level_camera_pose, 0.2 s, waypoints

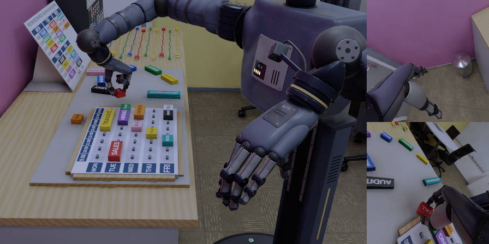R -206 560 1301, 0 100 0, 79 0 61, 15, tips 15 26 124, 15 67 125, 7 45 63, -10 41 57, -22 41 51. L 122 362 505, 0 100 0, 88 0 48, 96, tips 15 12 123, 21 -106 124, 4 -106 125, -13 -107 122, -28 -104 102. Base. Camera 638, 1 46 89, 100 -3 0
R448640575500600500579500561015t500500500i500500500m500500500r500500500l500500500 L530590376500600500588500548096t500500500i500500500m500500500r500500500l500500500 B500500500

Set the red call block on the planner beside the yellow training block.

R446641567500600500596500528000t501513497i502488497r499501499l501499501 L531590376500600500588500548096
